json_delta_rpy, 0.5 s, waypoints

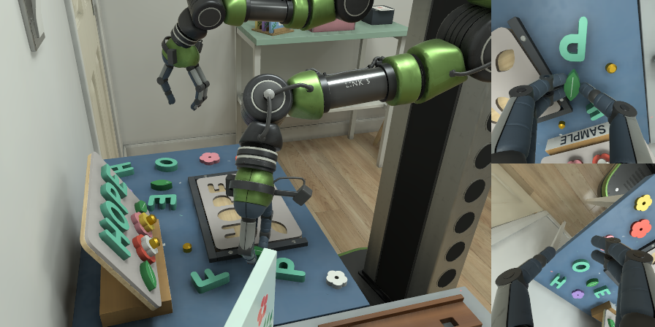R 446 -291 883, 0 0 -100, -69 72 0, 50, tips 0 -34 145, 12 33 147, -12 33 147. L 480 187 803, -1 0 -100, 63 78 0, 15, tips 0 16 145, 12 -17 146, -12 -16 146. Base. Camera 709 667 1268, -35 -79 -50, -91 41 0

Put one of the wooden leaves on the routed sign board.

{"right": {"position": {"x": 0.4, "y": 0.1, "z": -0.1}, "thumb": {"thumb_x": 0.0, "thumb_y": -0.3, "thumb_z": 0.0}, "index": {"index_x": 0.0, "index_y": 0.3, "index_z": 0.1}, "middle": {"middle_x": 0.0, "middle_y": 0.3, "middle_z": 0.1}}, "left": {"position": {"x": -76.8, "y": -60.8, "z": -1.3}, "rotation": {"roll": -0.3, "pitch": -0.2, "yaw": -38.2}, "grip": 0.02, "thumb": {"thumb_x": 0.0, "thumb_y": -11.9, "thumb_z": -4.7}, "index": {"index_x": 0.0, "index_y": 10.7, "index_z": -3.8}, "middle": {"middle_x": 0.0, "middle_y": 9.4, "middle_z": -3.4}}, "base": {"forward": 0.3, "left": 0.5, "turn_left": 0.0}}
